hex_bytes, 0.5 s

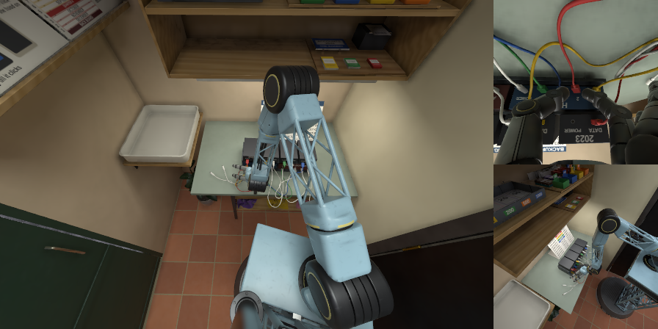R 47 937 569, -1 73 68, -100 -4 3, 22, tips 0 -24 176, 30 124 157, 0 22 178, -30 125 157. Base. Camera 999, 0 83 55, 100 0 0

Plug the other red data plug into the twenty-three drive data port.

87B7FE8D8800800800DAB800800800800800800800800800800800800800800800
